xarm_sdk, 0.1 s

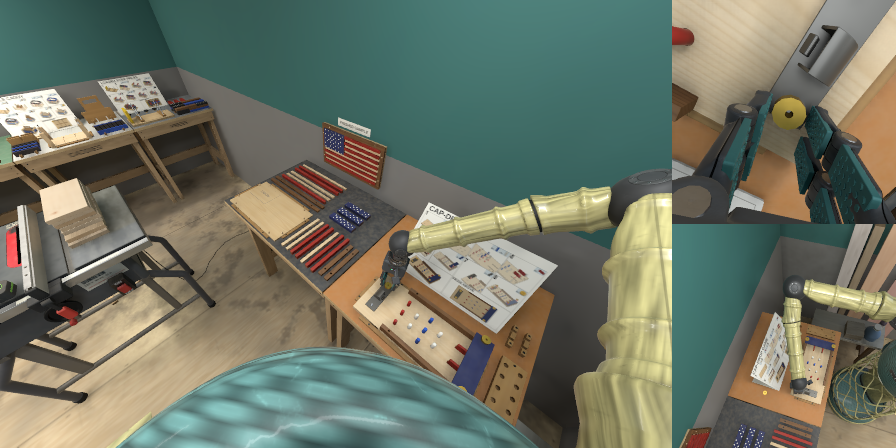R 607 -124 898, 0 0 -100, 32 95 0, 33. Base. Camera 130 12 1685, 69 11 -72, 16 -99 0
arm.set_servo_cartesian([607.1, -123.6, 897.9, 179.8, -0.2, 161.0])
arm.set_gripper_position(251)
base.move(0.0, 0.0, 0.0)

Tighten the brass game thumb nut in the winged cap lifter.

arm.set_servo_cartesian([608.2, -116.6, 897.7, 179.7, -0.2, 187.0])
base.move(0.1, 0.0, 0.0)
